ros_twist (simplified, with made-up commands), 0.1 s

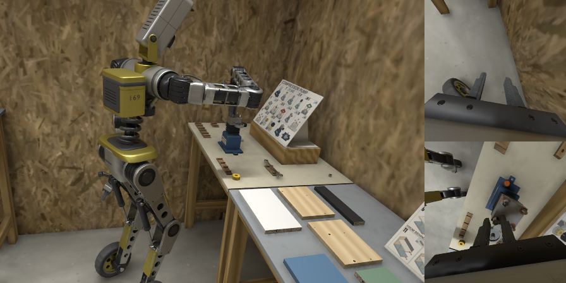R 481 -121 1003, 0 0 -100, 98 20 0, 22. L 19 360 420, -22 40 -89, 83 56 5, 40. Base. Camera -707 -1142 1448, 67 64 -36, 72 -69 11

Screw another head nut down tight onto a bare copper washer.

right_twist: {linear: {x: 0.003, y: -0.003, z: 0.003}, angular: {x: 0.01, y: 0.00, z: 2.23}}
right_gripper: {position: 0.027}
left_twist: {linear: {x: 0.000, y: 0.000, z: 0.000}, angular: {x: 0.00, y: 0.00, z: 0.00}}
left_gripper: {position: 0.040}
cmd_vel: {linear: {x: 0.000, y: 0.000}, angular: {z: 0.00}}
